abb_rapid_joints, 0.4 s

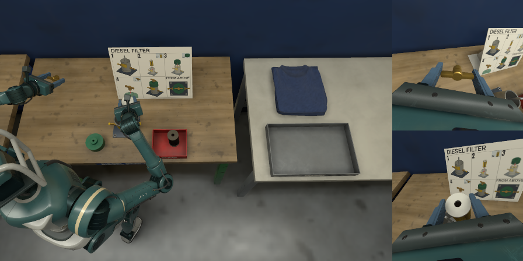R joints 48 26 -28 119 -131 82 12, 526 -74 286, 65 55 -53, 66 -75 2, 54. L joints 96 78 -85 132 -129 66 63, 493 293 288, 82 0 -57, 0 -100 0, 68. Torso joints 399. Base. Camera 105 -597 1405, 34 15 -93, 41 -91 0
T_ROB_R: MoveAbsJ [48.2,26.5,-27.9,118.5,-131.0,81.8,11.8], vmax, fine, tool0;
T_ROB_R: g_MoveTo 54.3;
T_ROB_L: MoveAbsJ [96.5,77.6,-85.4,132.3,-129.1,66.5,62.6], vmax, fine, tool0;
T_ROB_L: g_MoveTo 68.1;
Set_torso [399.3];
Set_base [0.0,0.0,0.0];

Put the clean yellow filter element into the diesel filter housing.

T_ROB_R: MoveAbsJ [49.7,20.7,-32.2,121.1,-133.1,84.5,14.9], vmax, fine, tool0;
T_ROB_R: g_MoveTo 44.3;
T_ROB_L: MoveAbsJ [96.5,77.6,-85.4,132.3,-129.0,66.5,62.5], vmax, fine, tool0;
T_ROB_L: g_MoveTo 58.4;
Set_base [0.0,-0.1,0.0];
